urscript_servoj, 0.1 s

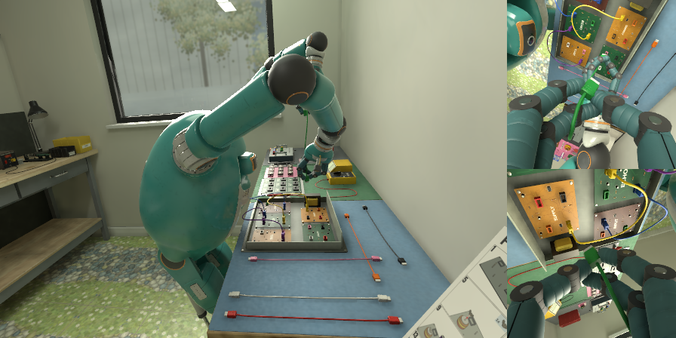R joints 135 59 -113 114 -29 44 50, 369 -3 190, -27 51 -81, -95 -2 31, 0, tips 0 -8 143, 12 14 147, -12 -4 141. L joints 151 65 -97 96 -31 87 79, 375 63 409, -18 -29 -94, 93 26 -26, 0, tips 0 7 144, 12 -14 148, -12 3 141. Torso joints 438. Base. Camera 305 -937 501, -13 95 -28, 99 11 -8
servoj([2.3478, 1.0280, -1.9754, 1.9917, -0.5143, 0.7650, 0.8723]) # right
rq_move(255) # right
set_thumb([0.000, -0.008, 0.143]) # right
set_index([0.012, 0.014, 0.147]) # right
set_middle([-0.012, -0.004, 0.141]) # right
servoj([2.6337, 1.1264, -1.6863, 1.6818, -0.5455, 1.5179, 1.3757]) # left
rq_move(255) # left
set_thumb([0.000, 0.007, 0.144]) # left
set_index([0.012, -0.014, 0.148]) # left
set_middle([-0.012, 0.003, 0.141]) # left
set_torso([0.438])
set_base([0.000, 0.000, 0.0000])

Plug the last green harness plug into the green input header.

servoj([2.3358, 0.9167, -1.9314, 1.9338, -0.5250, 0.8964, 0.7769]) # right
set_thumb([0.000, 0.019, 0.125]) # right
set_index([0.012, -0.014, 0.132]) # right
set_middle([-0.012, -0.016, 0.133]) # right
servoj([2.5591, 1.2460, -1.6486, 1.8521, -0.6090, 1.4905, 1.1681]) # left
set_thumb([0.000, -0.020, 0.125]) # left
set_index([0.012, 0.017, 0.132]) # left
set_middle([-0.012, 0.016, 0.133]) # left
set_base([0.000, 0.000, 0.0002])
